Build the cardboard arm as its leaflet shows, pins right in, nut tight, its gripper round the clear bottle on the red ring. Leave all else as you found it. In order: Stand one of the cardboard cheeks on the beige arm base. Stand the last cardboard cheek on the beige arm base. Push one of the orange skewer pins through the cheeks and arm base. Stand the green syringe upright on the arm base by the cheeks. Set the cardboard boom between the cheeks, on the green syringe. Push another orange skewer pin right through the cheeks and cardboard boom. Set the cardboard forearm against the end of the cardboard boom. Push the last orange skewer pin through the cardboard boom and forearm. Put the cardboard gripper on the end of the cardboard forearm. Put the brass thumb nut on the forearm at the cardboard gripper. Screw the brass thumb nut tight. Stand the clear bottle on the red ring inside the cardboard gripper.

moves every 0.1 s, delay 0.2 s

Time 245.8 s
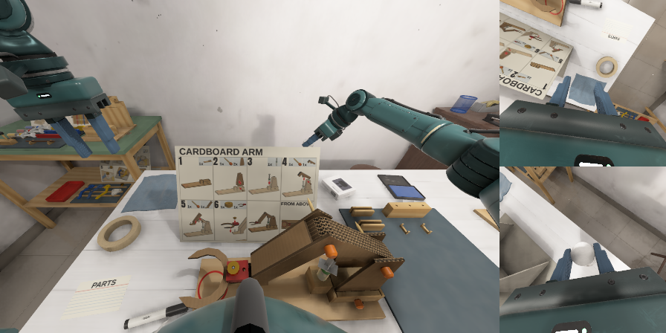C538 R553582394455582536562500579040e594542301 L423548321507600500402507484044e373523269 E500538

R495463496500498500500
R492460493500497500500
R490456491500496499500e496476498
R489452490500496500500
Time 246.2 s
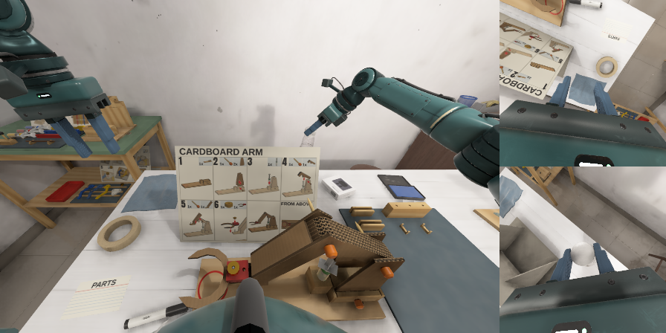C538 R552568392454582535560500580040e594537301 L423548321507600500402507484044e373523269 E500538

R488451488500496500500
R487453487499495500500
R485452486500494500500
R484454485500494500500
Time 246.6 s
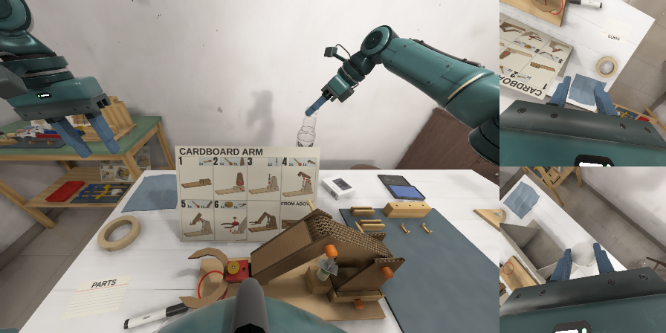C538 R546547387452582532555500583040e591526301 L423548321507600500402507484044e373523269 E500538

R482456483500493500500
R480456481500492500500e484475498
R479458480500492500500
R478459479500492500500
